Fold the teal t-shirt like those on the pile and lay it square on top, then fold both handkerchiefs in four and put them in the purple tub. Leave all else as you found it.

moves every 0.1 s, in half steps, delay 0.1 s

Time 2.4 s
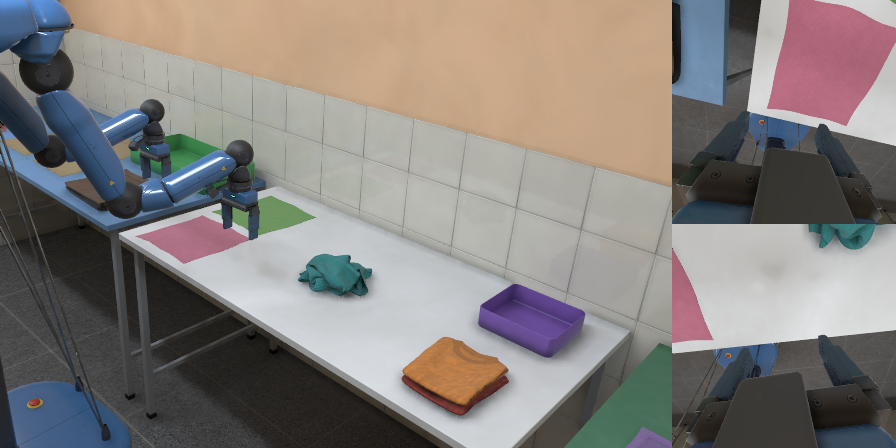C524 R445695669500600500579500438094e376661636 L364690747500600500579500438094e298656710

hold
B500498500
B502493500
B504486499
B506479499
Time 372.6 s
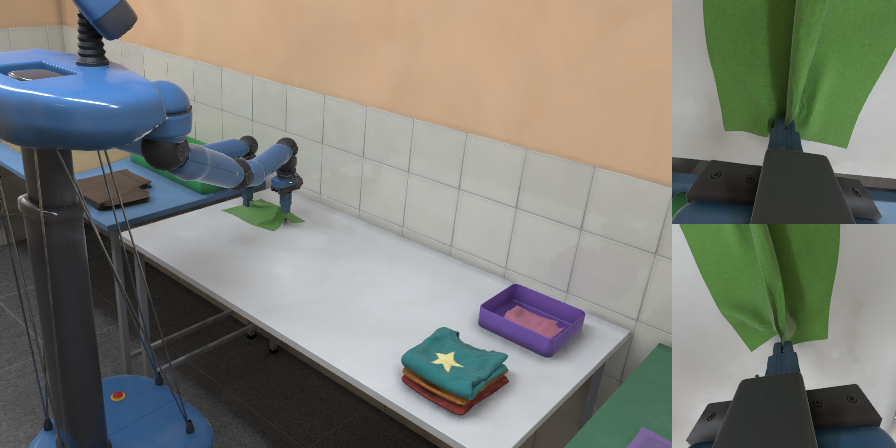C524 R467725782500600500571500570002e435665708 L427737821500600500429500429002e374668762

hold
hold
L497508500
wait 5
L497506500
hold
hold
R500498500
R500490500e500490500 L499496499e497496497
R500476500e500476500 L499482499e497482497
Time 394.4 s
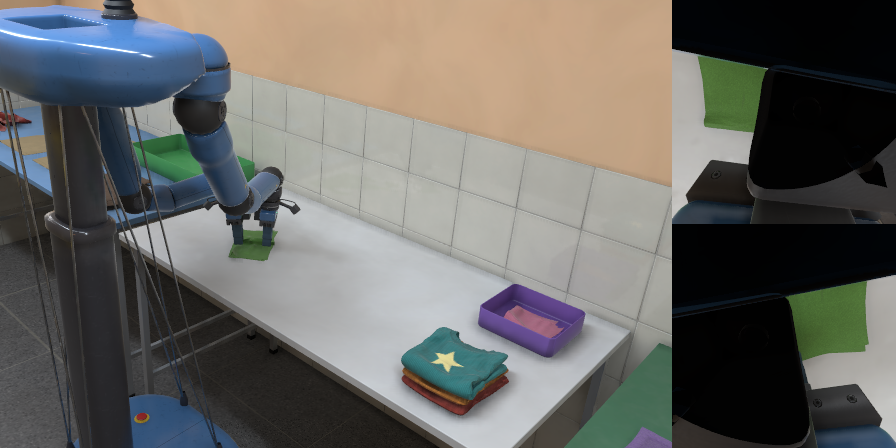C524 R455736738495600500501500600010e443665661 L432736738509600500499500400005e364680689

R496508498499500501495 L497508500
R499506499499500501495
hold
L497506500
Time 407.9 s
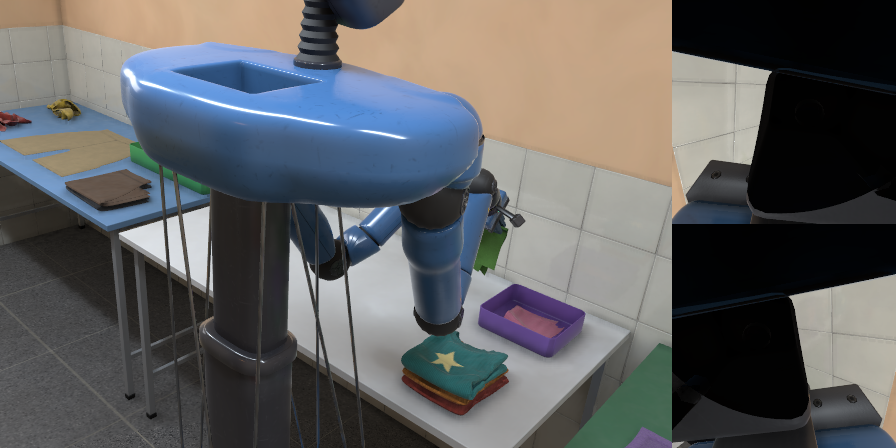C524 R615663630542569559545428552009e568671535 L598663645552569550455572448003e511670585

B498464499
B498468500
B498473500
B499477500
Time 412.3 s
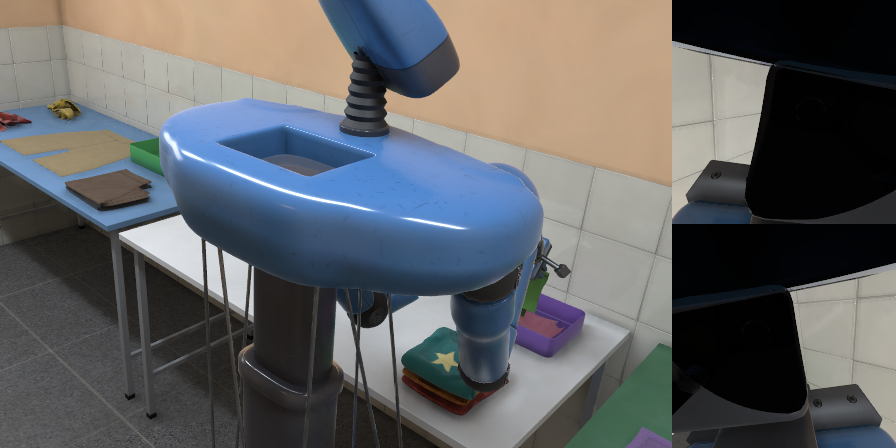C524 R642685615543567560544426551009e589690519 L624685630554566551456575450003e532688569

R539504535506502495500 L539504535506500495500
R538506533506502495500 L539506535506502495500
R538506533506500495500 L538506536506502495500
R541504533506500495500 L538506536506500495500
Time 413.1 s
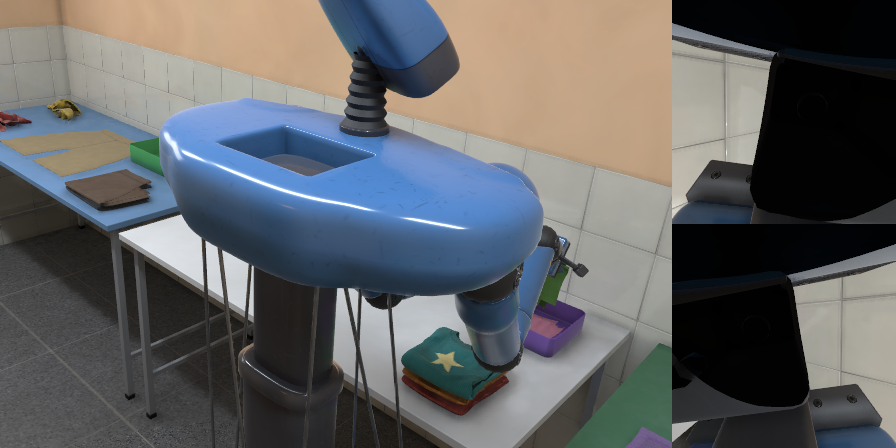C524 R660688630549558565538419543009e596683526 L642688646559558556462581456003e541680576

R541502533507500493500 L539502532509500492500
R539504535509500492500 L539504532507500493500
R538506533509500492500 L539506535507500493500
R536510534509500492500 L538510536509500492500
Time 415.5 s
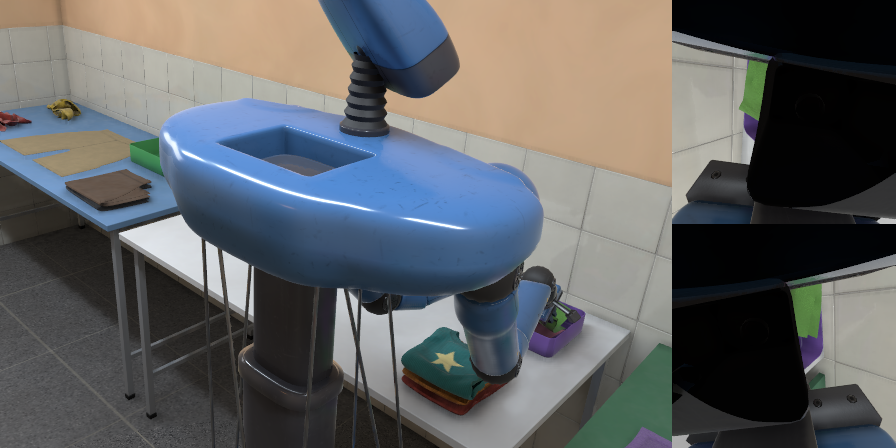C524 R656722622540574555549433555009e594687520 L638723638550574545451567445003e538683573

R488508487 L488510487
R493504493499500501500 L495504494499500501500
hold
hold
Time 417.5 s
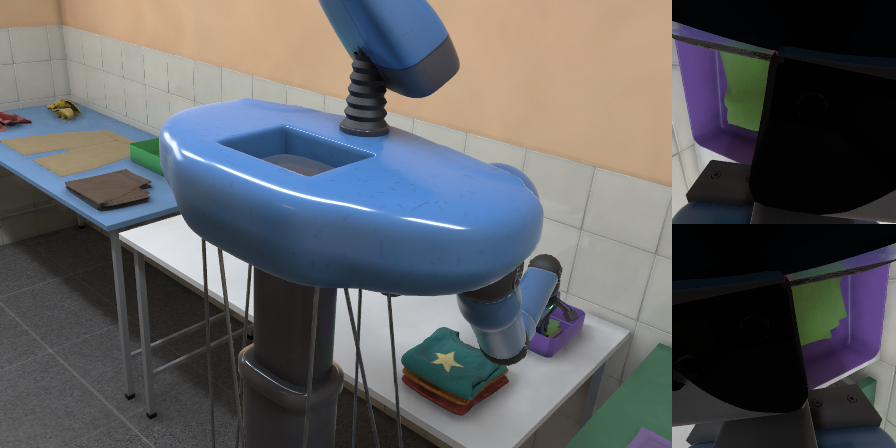C524 R649730614518594528567468567009e599680528 L632730631528594518433533433003e546674579

R496504496493502507500 L496502498495502507500
hold
L499500499499500501500
hold
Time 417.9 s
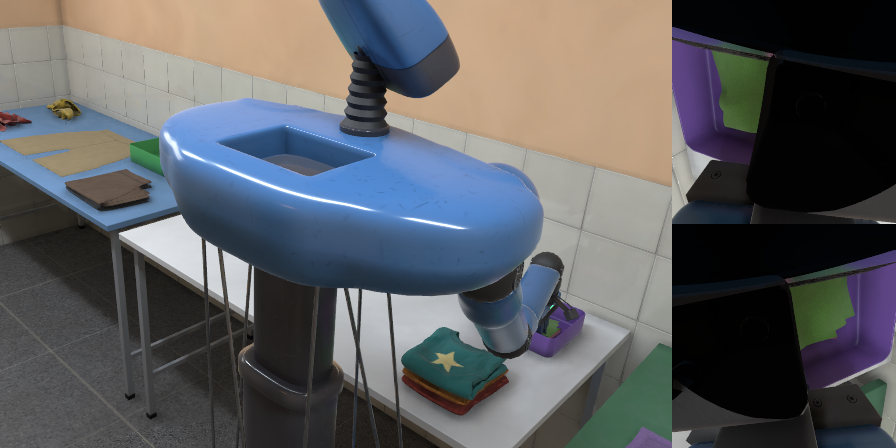C524 R648730614515596524569473567009e600678530 L631730631524596515431528433003e548671581

hold
R501498501500500500510 L501498501500500500513
R503496503500500500507 L503498503
R503496503 L504496504
R503498503 L504496504500502500500
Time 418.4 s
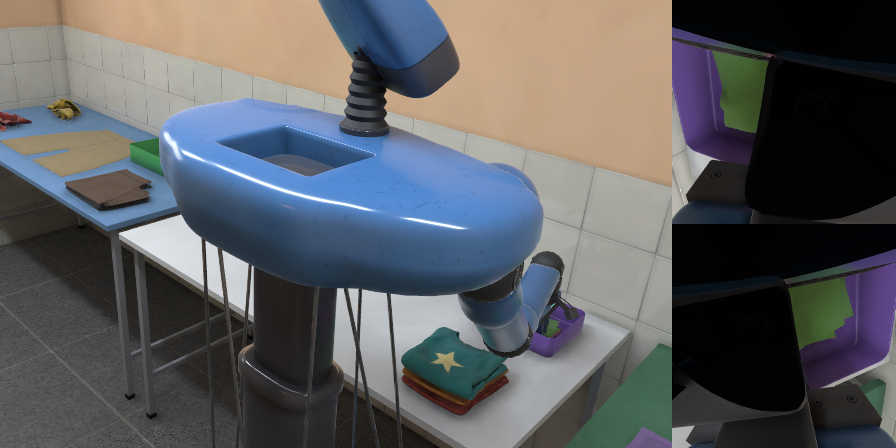C524 R648730614515596524569473567009e601677530 L631730631524596514432527432003e549670582

R503496503 L503496503
R503496503501500499500 L503498503
hold
hold
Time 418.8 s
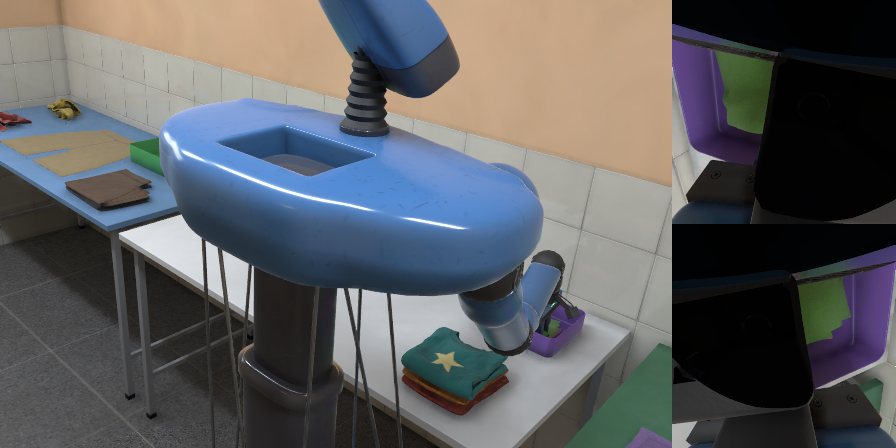C524 R649729615515596524569472567016e601677531 L632730632524596514431527433016e550669583

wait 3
R500494500500498500500 L500492497500498497500
R500488500501496499500 L499486496502496496500
R497482497504494496500 L493482490504494496500
R493480493506492495500 L488480487506494495500
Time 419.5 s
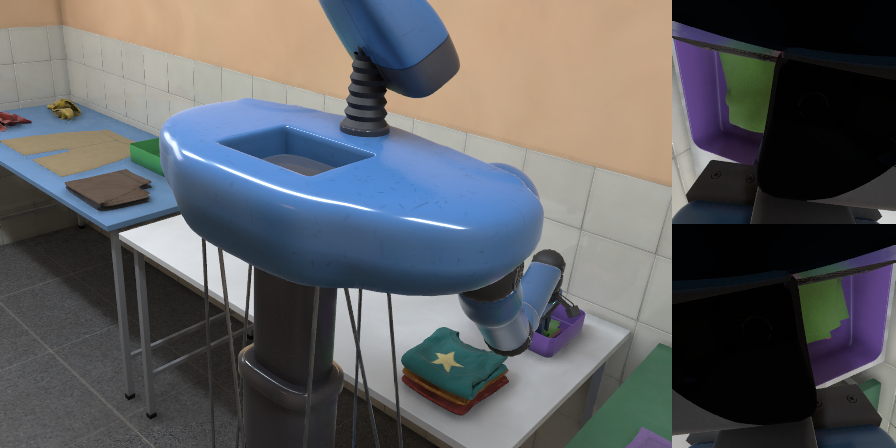C524 R649729615515596525568472568016e601677531 L632729632525596515432528432016e549670582

R491480490507494493500 L487480485507494493500
R489480488507494493500 L487480485507494493500
R489478488507496493500 L488478487507496493500
R492474491507498493503 L491476490507498493503
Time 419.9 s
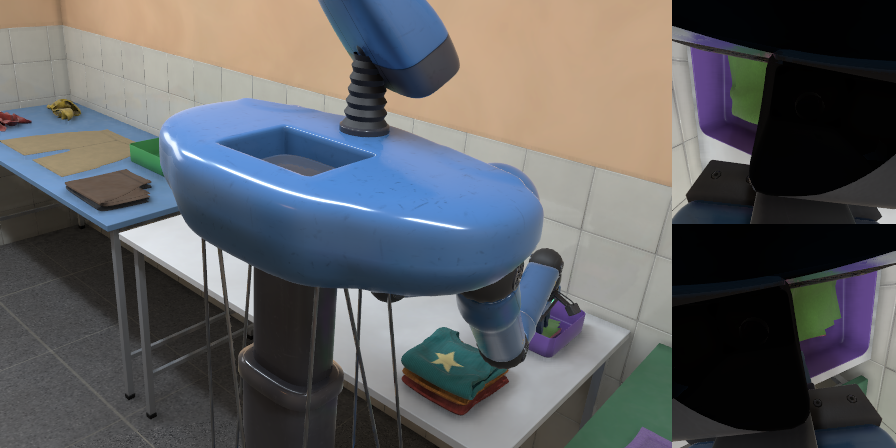C524 R648725613518594530563466569016e598682526 L630724629529594520437535431016e543678577

R493472493506500495500 L493474493506498495500
R495472494504500496500 L495472494504500496500
R496472496504500496500 L496470496504500496500
R496472496504500496503 L494472497504500496504
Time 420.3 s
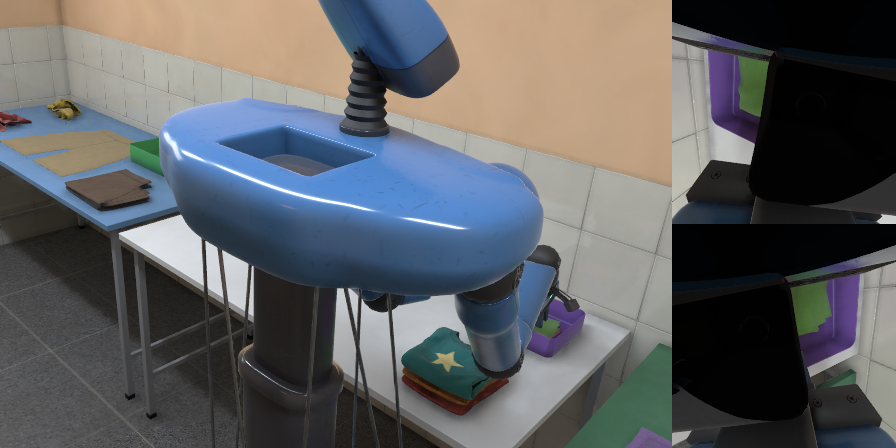C524 R646718611522591536560459568018e596685523 L628718627533591526440541432016e540682574

R496472493503500497500 L494472497503500497500
R496470493503500497500 L493470495503500497500
R496470493 L493470495
R496472493501500499503 L493472495501500499504
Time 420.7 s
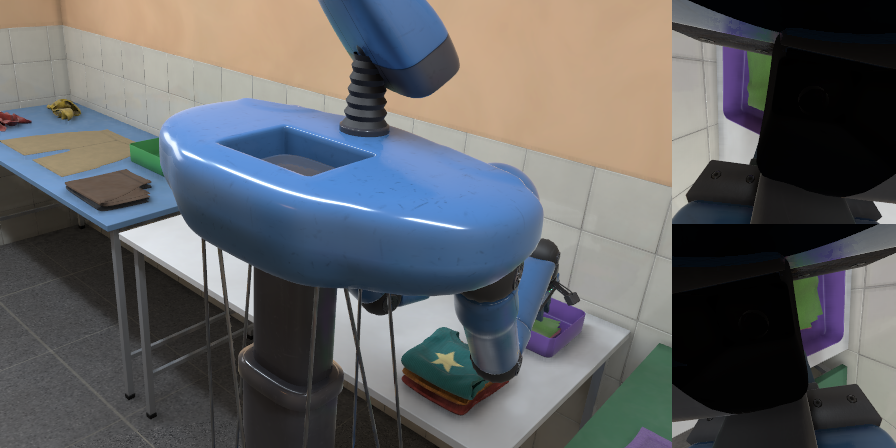C524 R645712610524589538559455567021e595686521 L627711626535589529441545433020e539683573

R498472491503500497500 L493472495503500497500
R499472490 L492472497
R499472490501500499500 L490472498501500499500
R499472490503500497504 L490472498501500499503
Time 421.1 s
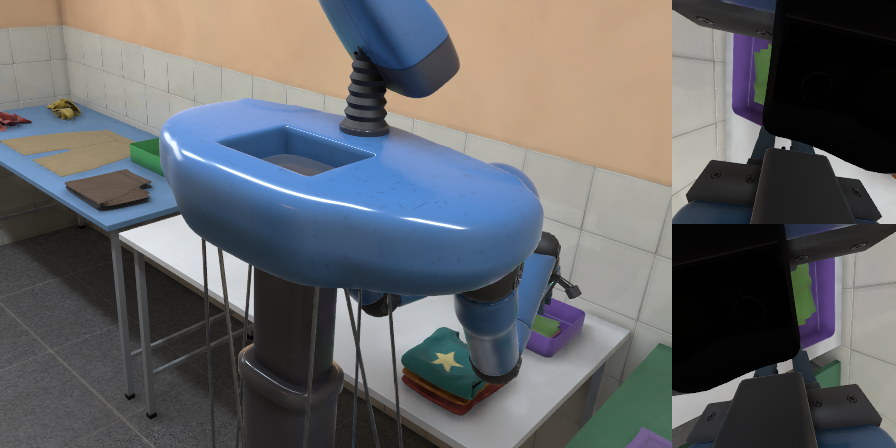C524 R645705608526588540559453566024e595687521 L625705625537588530442547434024e538684572

R499472490 L489472499503500497500
R501472489501500499500 L489472499
R500476492501500499500 L490476498501500499500
R500482492501500499500 L492480500501500499500
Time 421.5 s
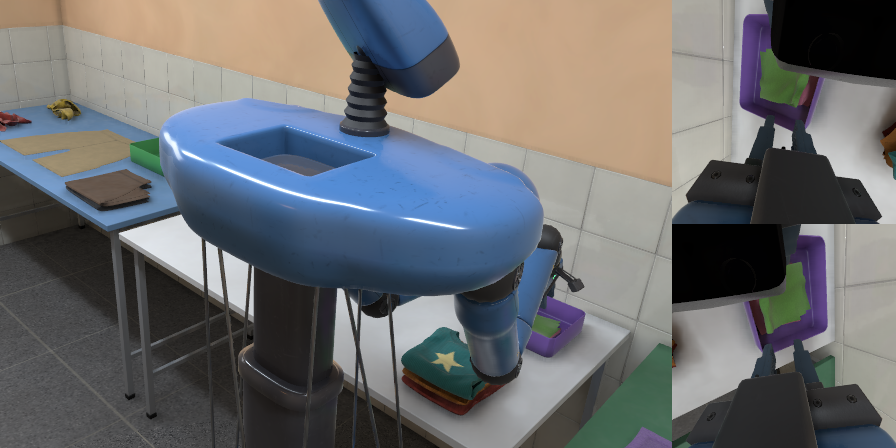C524 R645699606527587541558451565028e595687521 L623699625538587531442549435027e538684572

R500484494 L494486500
R499490496 L496490501501500499503
R500494497 L497494500
hold
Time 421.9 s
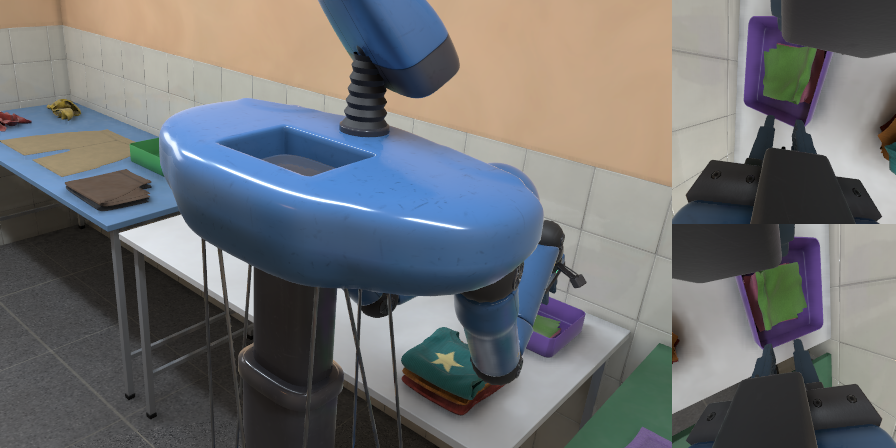C524 R645696605527587542557450565028e595687520 L621696625539586532443550435027e537684572

hold
hold
hold
hold
R504504504501500499500
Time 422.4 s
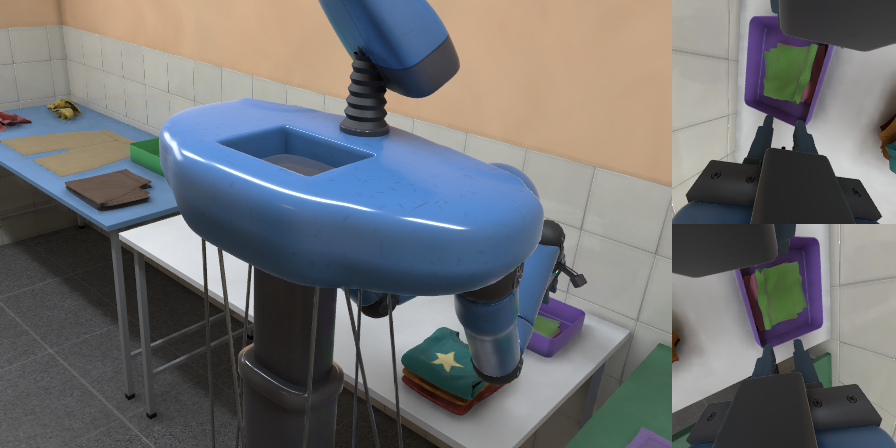C524 R645696604527587542558450565028e595687520 L621696625539586532443550435030e537684572

R512510511500500497496
R519516515500502497500
R524520521500502497490
R530528527500504494500
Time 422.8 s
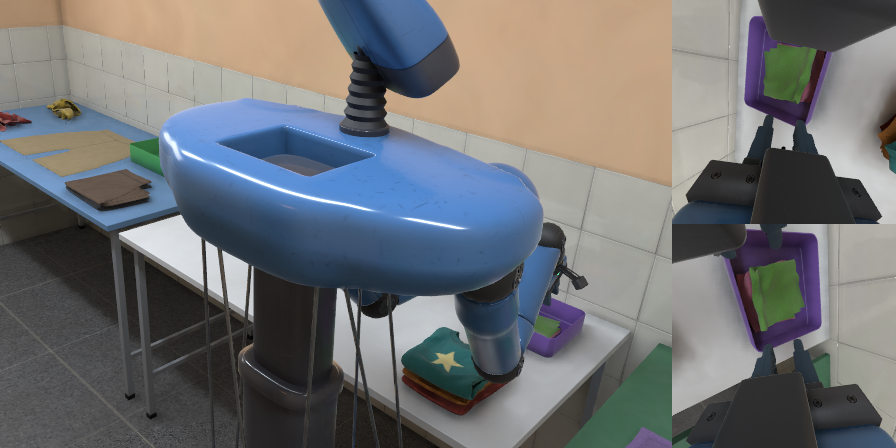C524 R648699607529586542557449565028e596686521 L621696625539586532443550435030e537684572

R535534530499504493485
R534536531499502493500
R532536530502504493496
R531540529502504493500
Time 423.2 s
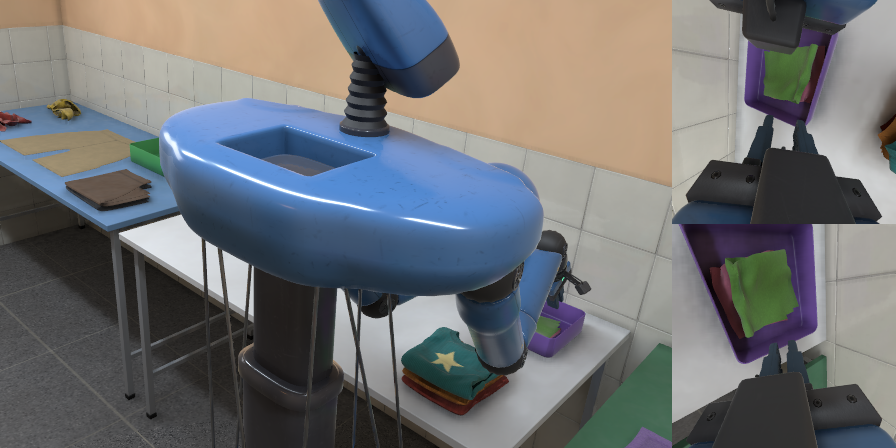C524 R655706614534585540556447564008e598683524 L621696625539586532443550435030e537684572

R531542529499502493500
R530542530500502494500
R528544528500504494500
R526546525500504494500
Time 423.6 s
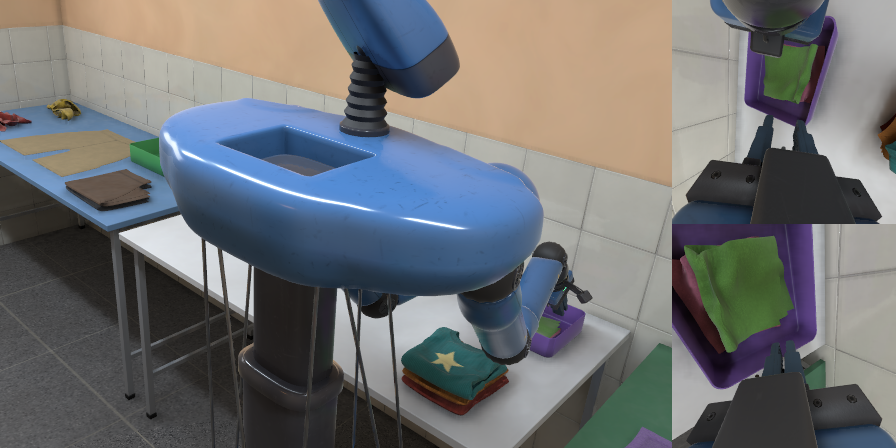C524 R661715620538584540555445563008e600680528 L621696625539586532443550435030e537684572

R523544525500502494492
R519540521
R516534518500502497500
R512526513
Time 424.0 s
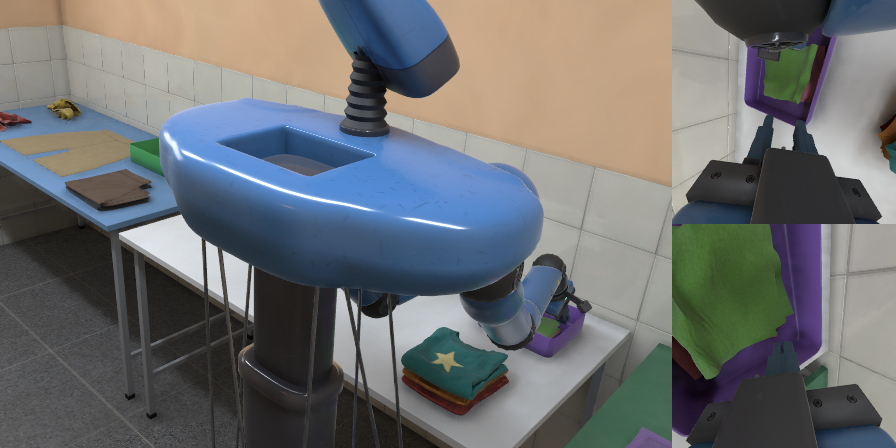C524 R667726625542582538555443561000e602674533 L621696625539586532443550435030e537684572

R507516507500500497500
R503508503
hold
L500498500
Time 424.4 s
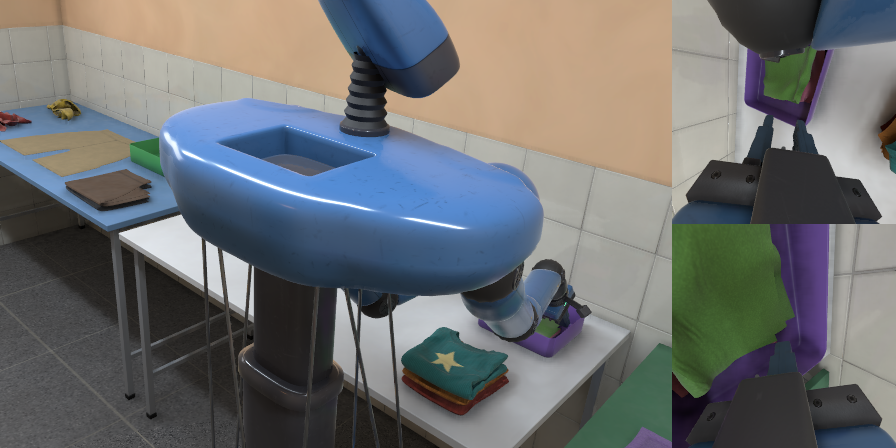C524 R668729627543582538554442561000e604671535 L621696625539586532443550435030e537684572

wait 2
R500502500
R501506501
R501506501
R501506501
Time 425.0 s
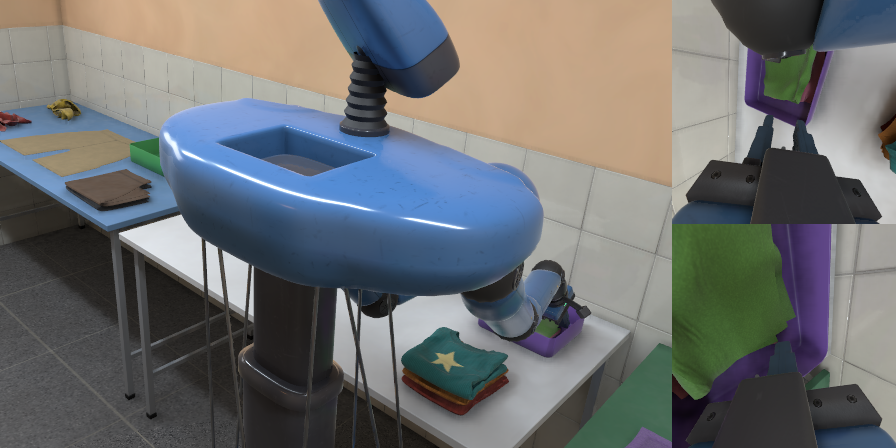C524 R669730627543582538554442561000e604671536 L621696625539586532443550435030e537684572

R500508500
R501506501
R500506500501500501500
R500506500
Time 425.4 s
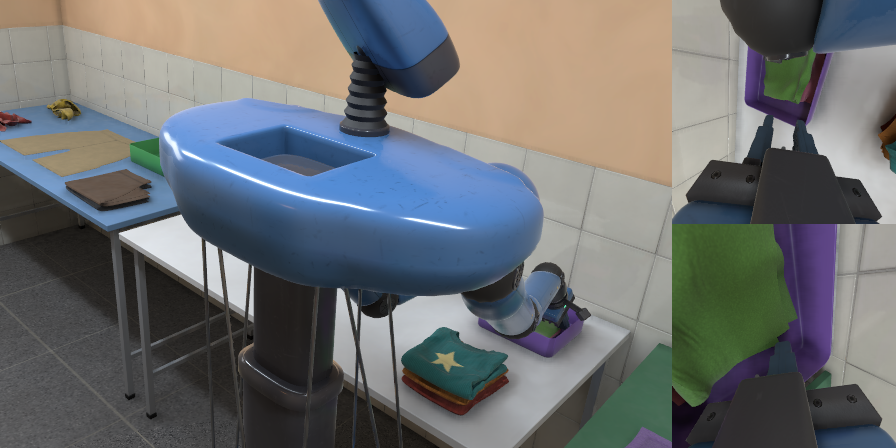C524 R669731627543582538554442561000e604670536 L621696625539586532443550435030e537684572

R500508500
R500506500
R500508500
R500506500
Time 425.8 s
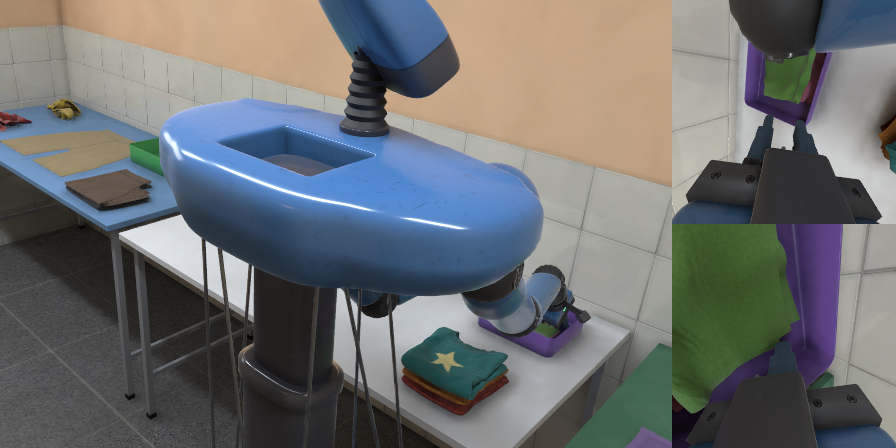C524 R669733628543582539555442561000e605669537 L621696625539586532443550435030e537684572

R500506500
R500508500
R499508499
R500500500
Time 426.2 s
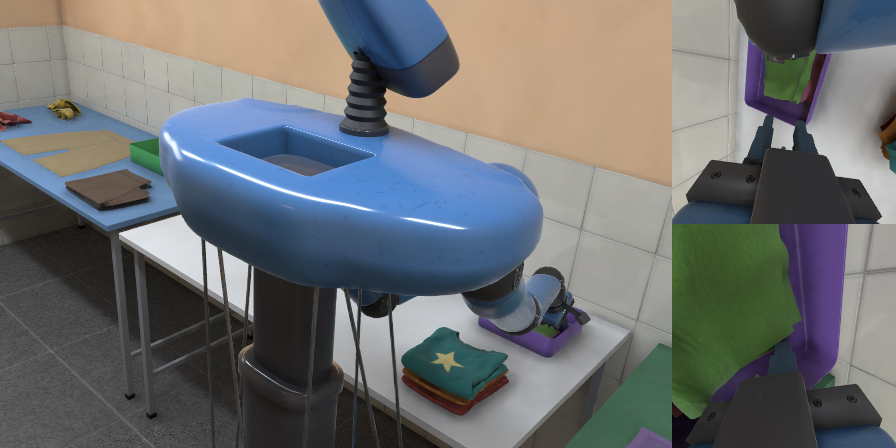C524 R669734628543581539554442561000e605668537 L621696625539586532443550435030e537684572

R500500500
hold
hold
hold
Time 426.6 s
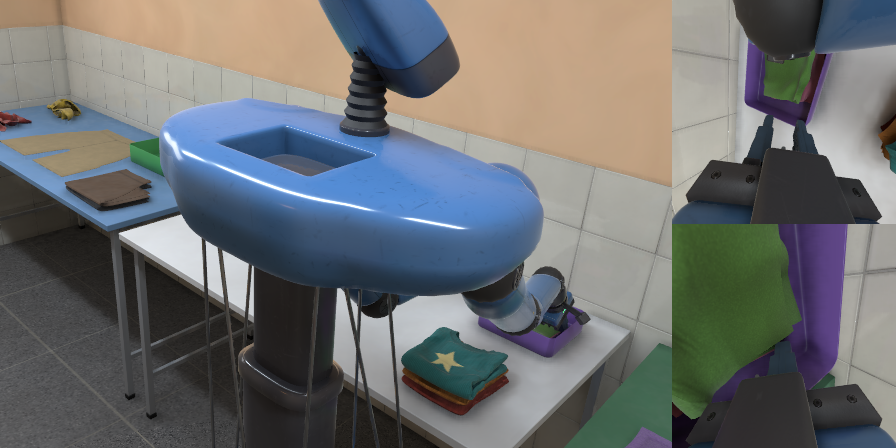C524 R669734628543582539555442561000e605668537 L621696625539586532443550435030e537684572

hold
hold
hold
R500502500
R501502501
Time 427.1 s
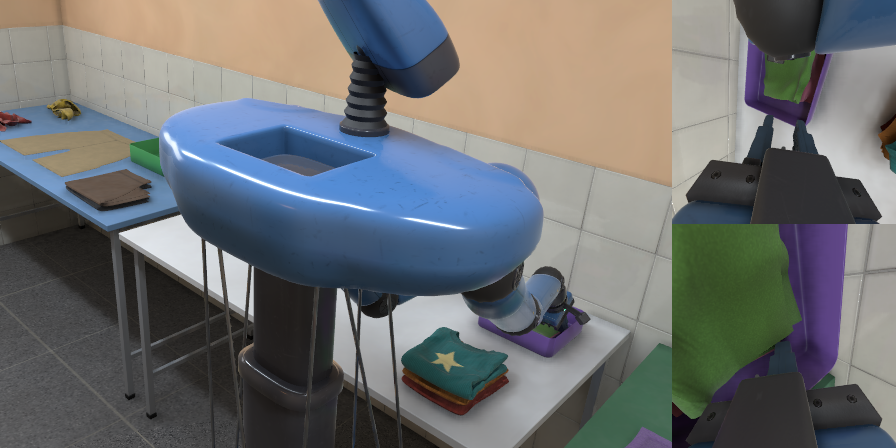C524 R669734628543582539555442561000e605668537 L621696625539586532443550435030e537684572

R503502503501500499500
R504502504
R504502504501500499500
R504502504503500497500
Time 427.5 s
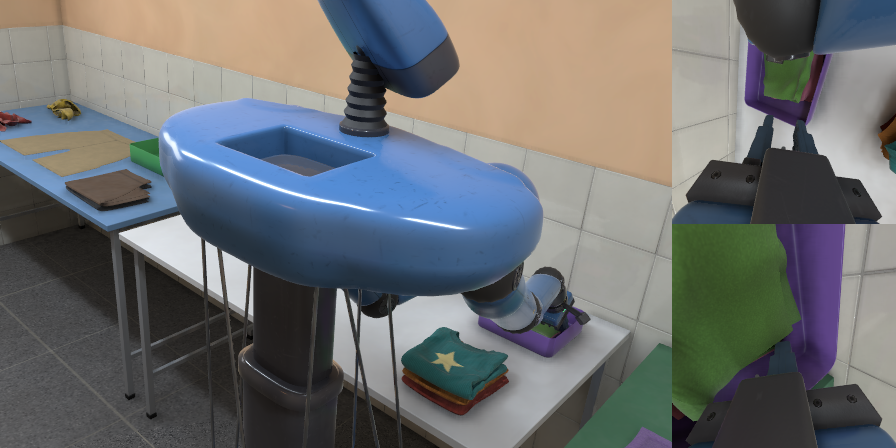C524 R670734629544581540554441560000e605668538 L621696625539586532443550435030e537684572

R504502504
R504502504500500497500
R504502504
R504502504501500499500
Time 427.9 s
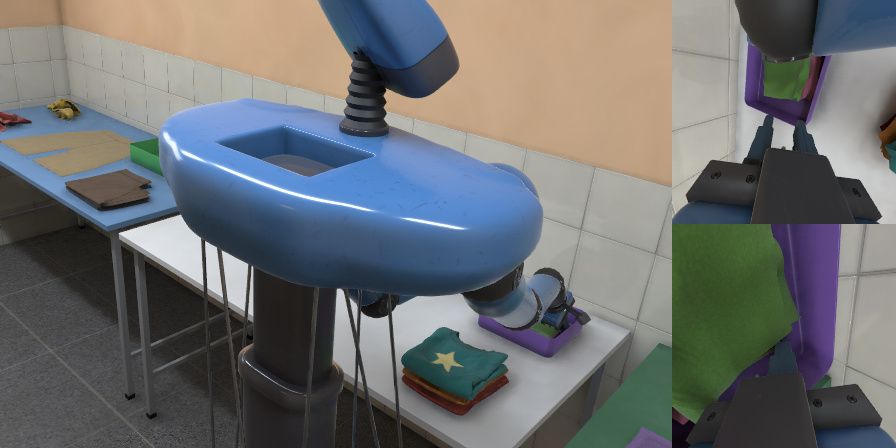C524 R670734630545579541553439559000e606666539 L621696625539586532443550435030e537684572

R504502504501500499500
R504502504501500499500
R504502504503500497500
R504502504
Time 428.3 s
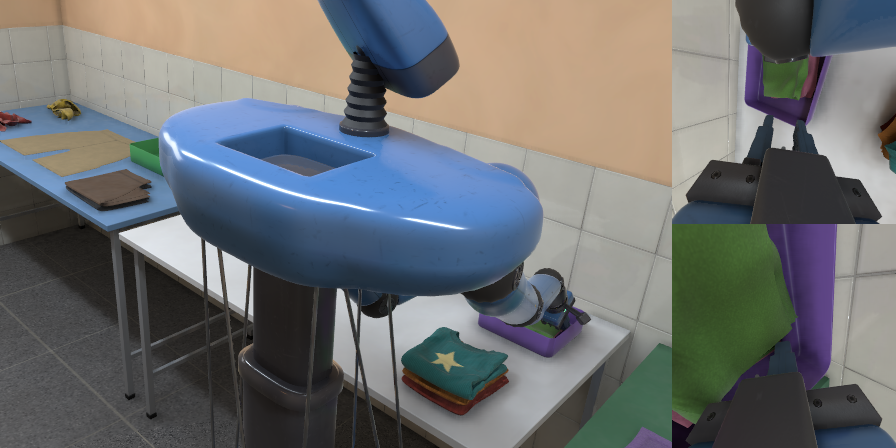C524 R671734631546578542552438559000e606665540 L621696625539586532443550435030e537684572

R504502504501500499500
R504502504501500499500
R504502504501500499500
R503502503
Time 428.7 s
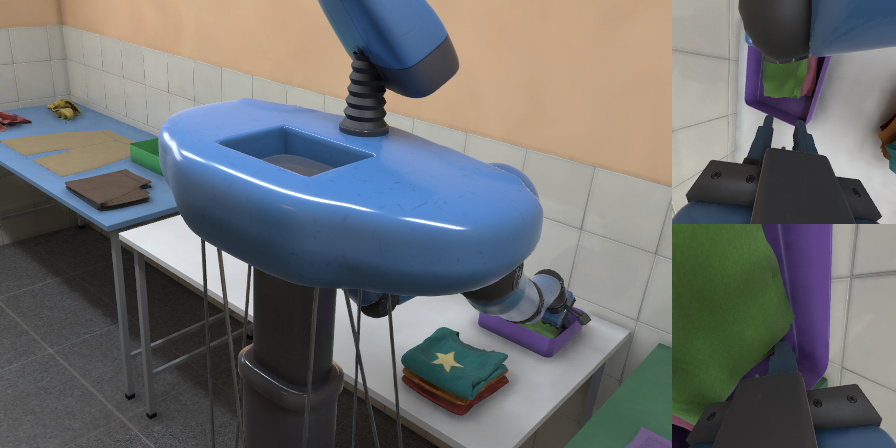C524 R672734632547577543551436557000e607663540 L621696625539586532443550435030e537684572

hold
hold
R499494499 L501500501500500500496
R497484497499498501500 L503500500500500500490
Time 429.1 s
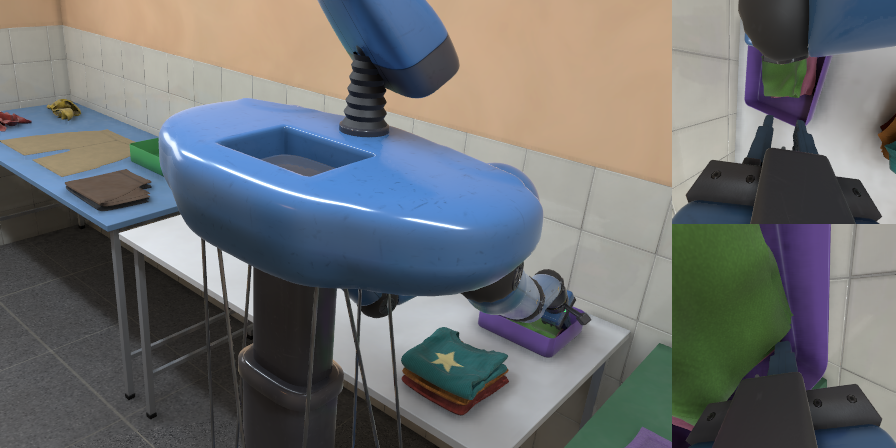C524 R672734632547577543551436557000e607662541 L621696625539586532443550435030e537684572

R495470494497496506500 L507504502500498503500
R491462490497496508500 L514506504498498504485
R484464482495494510500 L521514508497498503500
R481468479492492512500 L525520510497496503496
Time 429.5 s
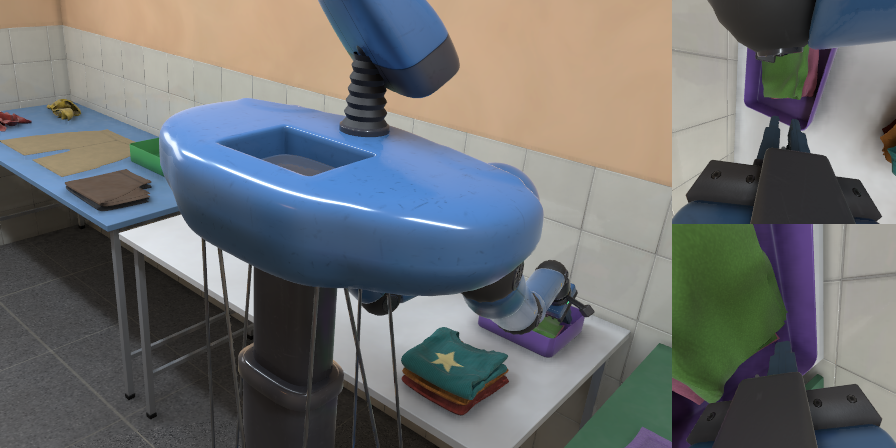C524 R670727630542580543552440560000e606668537 L624697626537587532443549434015e539683573

R481472479492492512500 L528524513497496503500
R481476479494494511500 L529528511497496503497
R481480479495494512500 L529528511497496503500
R483482481495494512500 L526526511497498503500
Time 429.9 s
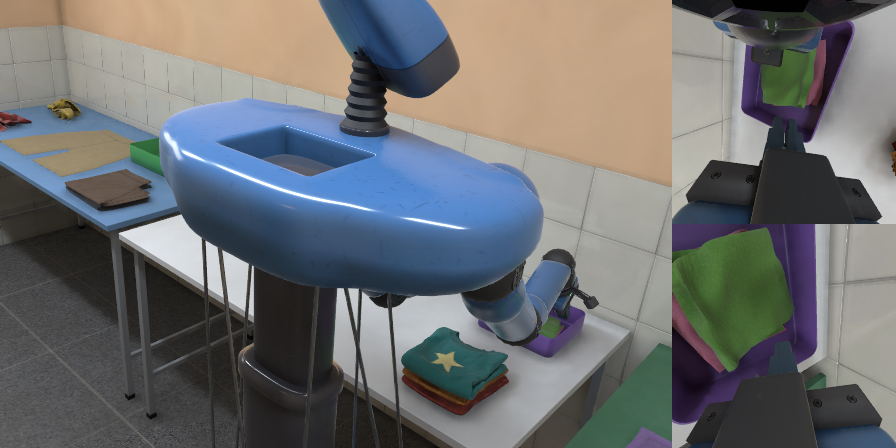C524 R666722626533585541554448566000e605672534 L630703628534589531444545431007e543679575

R485484481494494511500 L526528511494498503500
R484486482492494510500 L525530510494496503500
R485488484492496510500 L525530510496496504500
R487490485494496508500 L524530508496498504493
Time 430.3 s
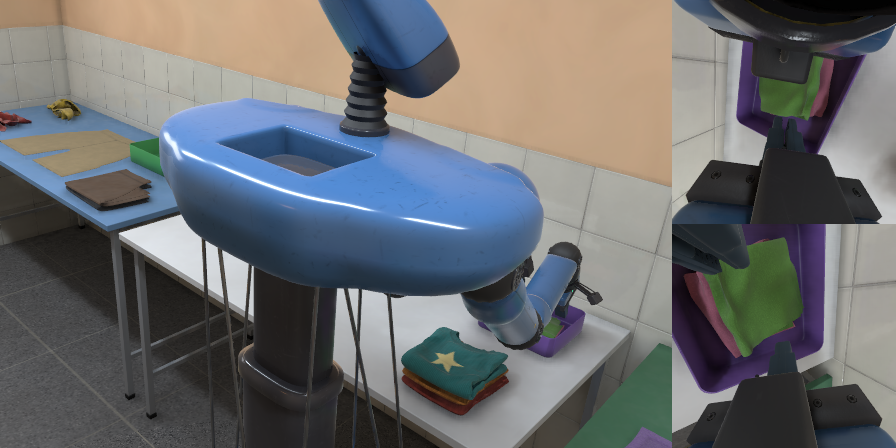C524 R663718621524589538555455571000e606673532 L636710631531591528444541428007e548674577

R489492488495496507500 L521526505497498503500
R493496490494498505500 L515522505499498501500
R496496493496498504500 L511516503499498501500
R496498496497498503500 L508510503
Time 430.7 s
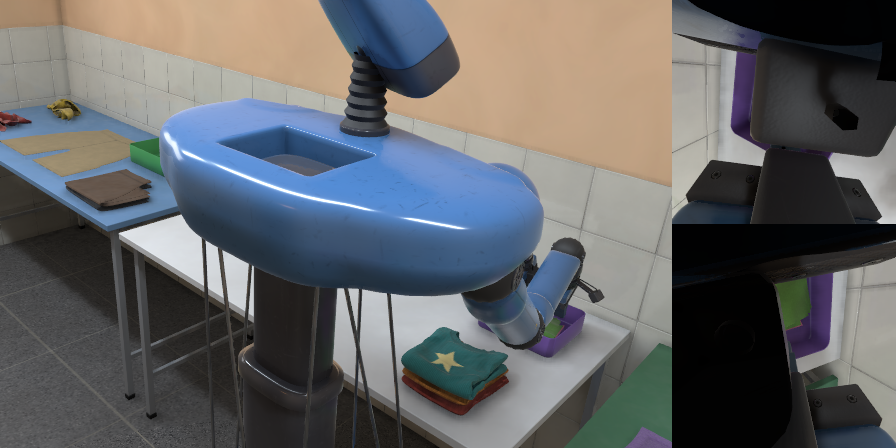C524 R661717619519592535555461574000e606673532 L640715632528592527444538426000e552668579

L504506502
hold
hold
R499502499 L499504499497500500500
R499508499500500503500 L499508499
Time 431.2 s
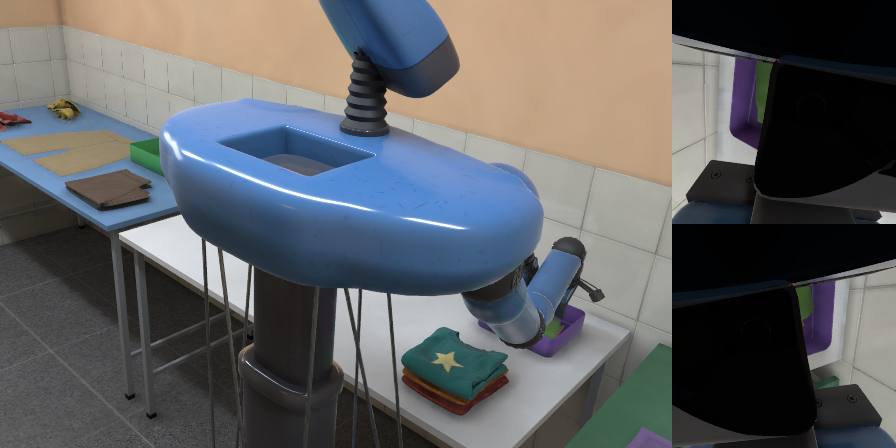C524 R660717619517592534555462575000e607673532 L641717633528592526445538426000e554666580

R497514500 L499514499
R497516500 L497520497
R494520497 L494520497499500501500
R496520496499500501500 L494518497
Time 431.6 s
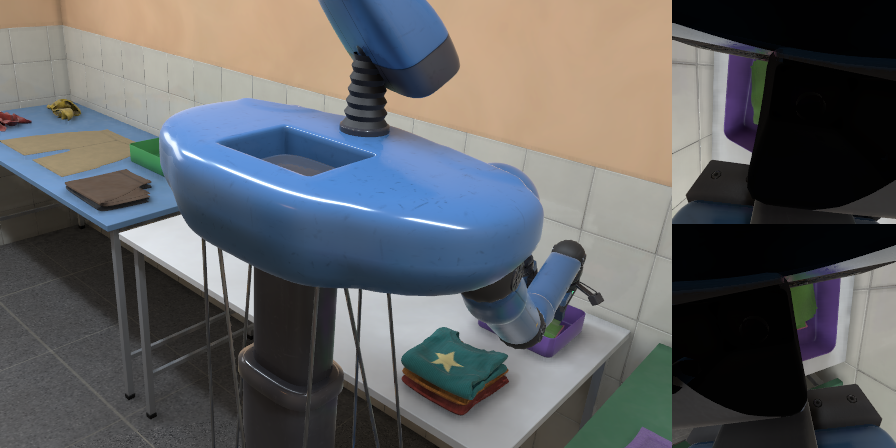C524 R660720618516593534555463575000e607673532 L641720633528593525445537425000e554666580

R495518494 L496518496
R495518494 L495520494499500501500
R492518494499500501500 L493518493
R489516491497500503500 L492516491499500501500
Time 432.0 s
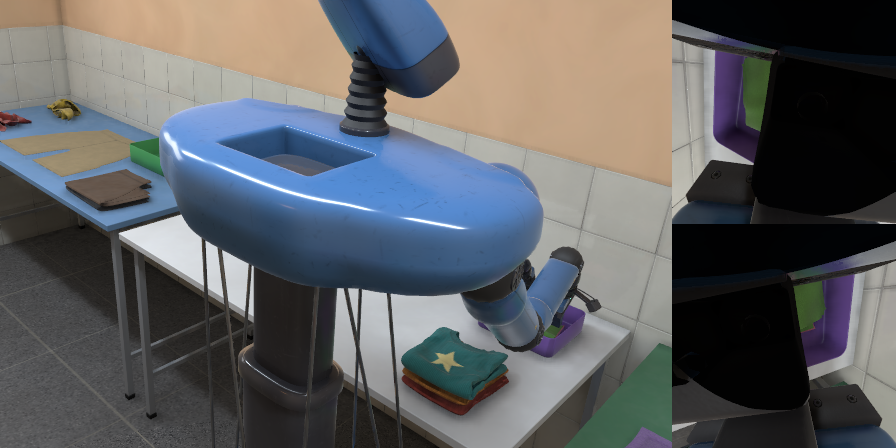C524 R659724617516593533556464575000e606674531 L640724632527593524444536425000e553667580

R489514488497500503500 L489514488496500501500
R489514488497500503500 L488512487496500501500
R489514488497500503500 L489514488497500503500
R491516490497500503500 L491516490497500503500
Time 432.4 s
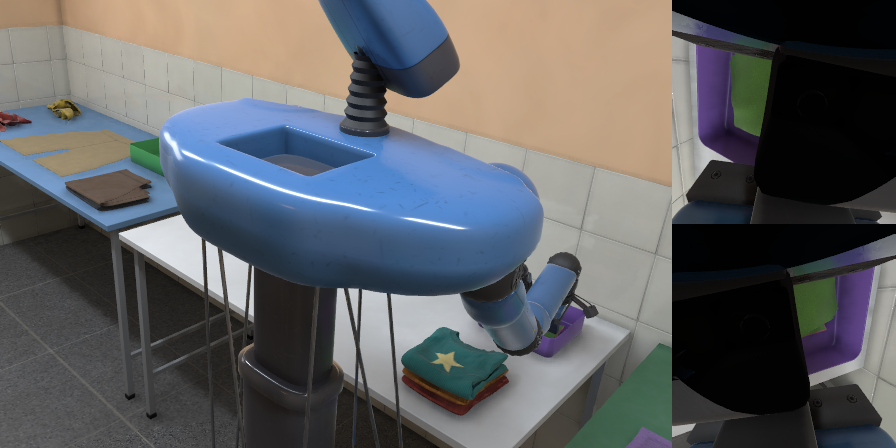C524 R657728615514594531556467576000e605676530 L637728629526594522444533424000e551669579

R493516493 L493516493497500503500
R496512496499500501500 L496514496
R497510497 L497510497
R499506499 L497508497499500501500
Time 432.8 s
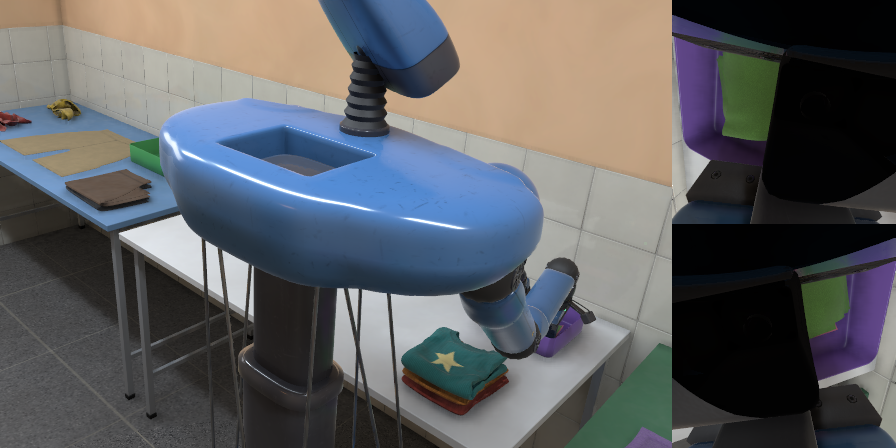C524 R655731613512595530557469576000e604677529 L636731628524595520443531424000e551670579

hold
R500500500
hold
hold
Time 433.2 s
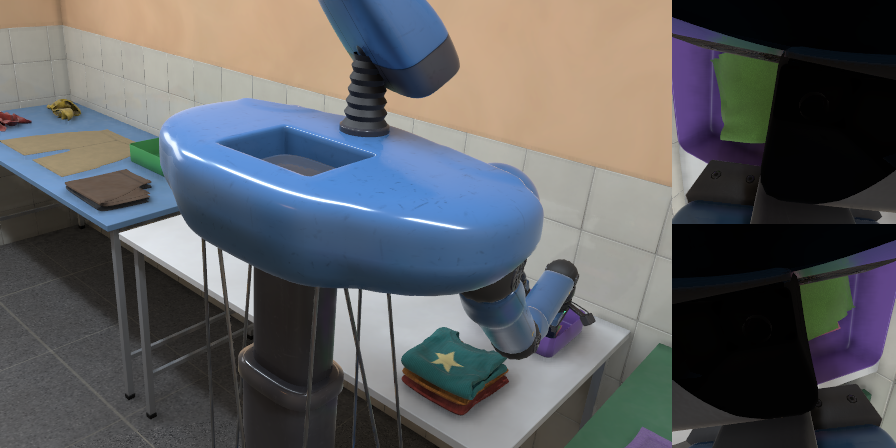C524 R655732613512595529557469576000e604677529 L636732627524595520443530423000e551669579

L500500500
R500500500 L500502500
R499504501 L501504501
R500506503 L501504501
R501504501 L500504500
L500504500
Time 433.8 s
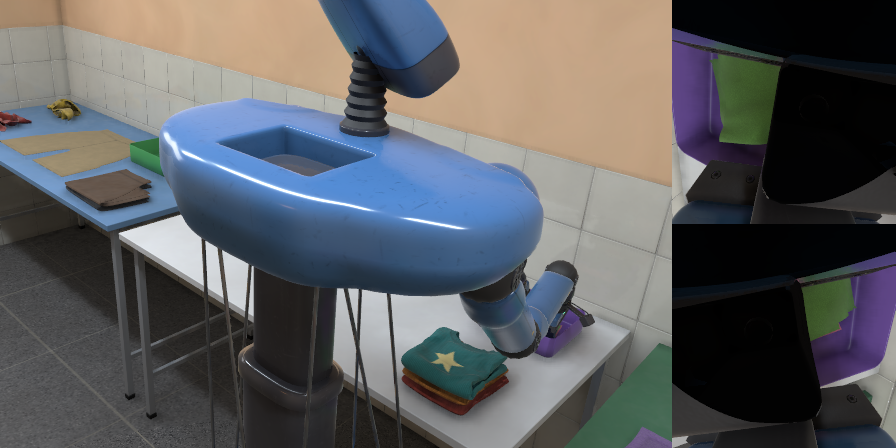C524 R655733614512595529557469576000e604677529 L636733628524595520443530423000e552669579

R500502500 L500504500
L501504501
R500502500 L501506501
R501504501 L501506501
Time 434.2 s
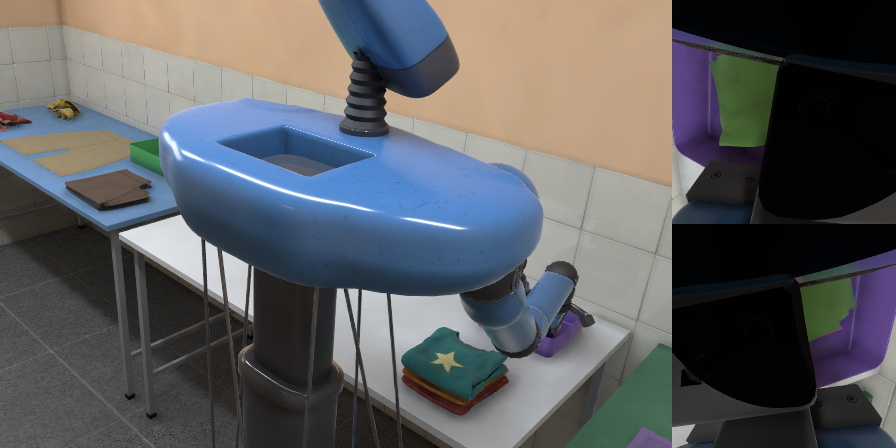C524 R655733614512595529557469576000e605676529 L636734628524595520443530423000e552668579

L501506501
hold
R499502501 L500506500
hold
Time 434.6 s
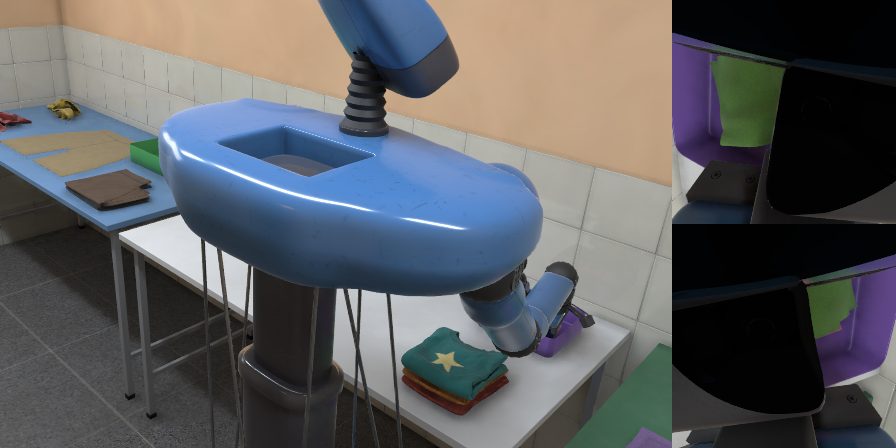C524 R655734614512595530557469576000e605676529 L637734628524595520443530423000e553667579

R500502500
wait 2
R500490500 L497498497501500499500
R497480497499500499500 L493486495
R496468493500500497500 L492472494503500497500
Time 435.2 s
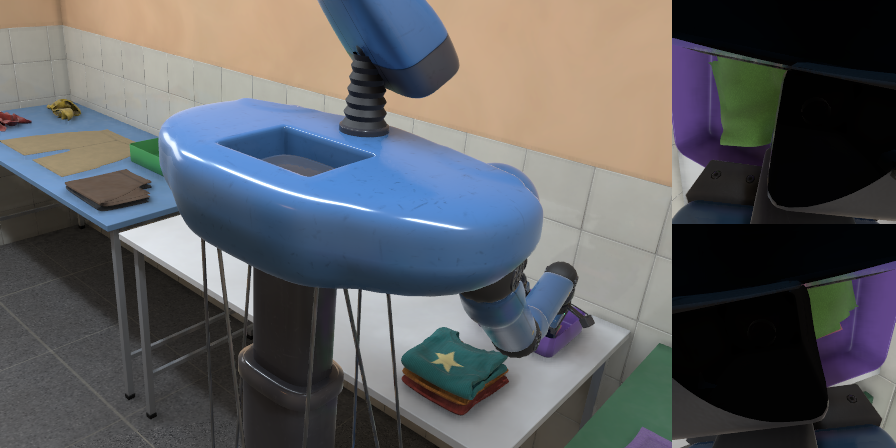C524 R655733614512595529557469576000e605676529 L636734628524595520443531423000e552669579

R493458490503500497510 L488460492506500497510
R492454491503502497508 L488456492506502497508
R492456491503502497509 L486456494503502497509
R492456491504502496500 L486456496503502497500
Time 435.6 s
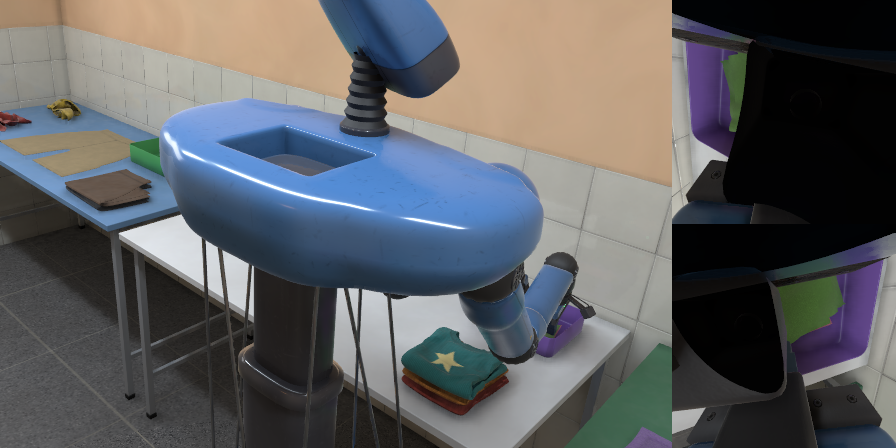C524 R654725612514594530557467575000e603679527 L634726626526594523444534425003e548674576

R491458490504502496516 L487456498503502497511
R489458488504502496500 L483458496504502496500
R489458488504502496515 L483458496504502496520
R488460487503502497500 L482460495504502496500
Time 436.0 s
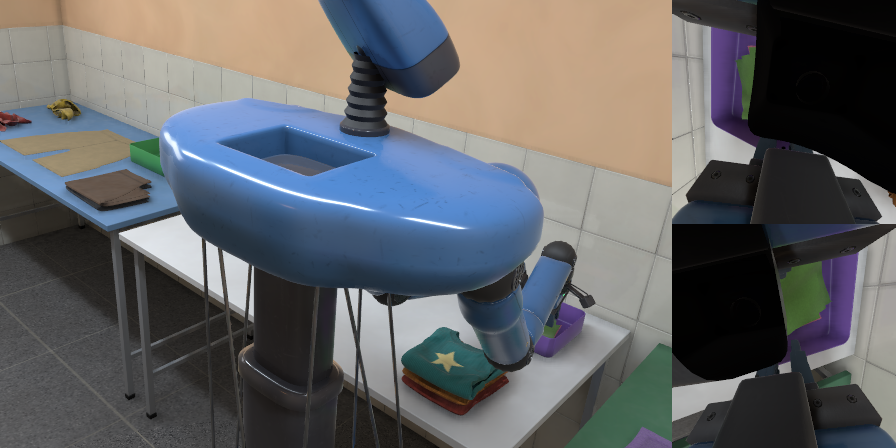C524 R652715610518592534557462573021e600682525 L631716626529592525443538427021e544678575

R491458487504504496516 L480458496504502496516
R491458487506504497500 L479460497506504497500
R488460487506502497516 L479460497506504497516
R487462485504502496500 L479460497504502496500
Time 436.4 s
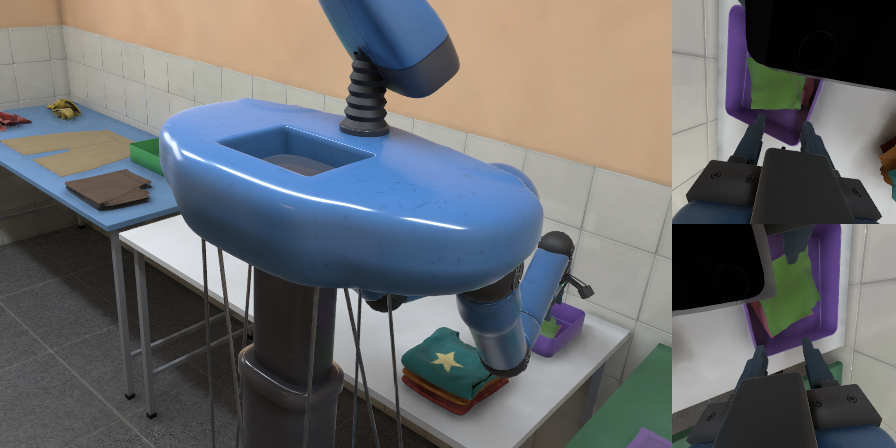C524 R649706607521591537557458570050e599684523 L627707625532590528443542430051e541681573

R488462484504504496515 L478462496504502496515
R485460484504504496500 L476462497504504496500
R485462484504502496510 L476464497504504496510
R488468487503502497500 L477468499503502497500
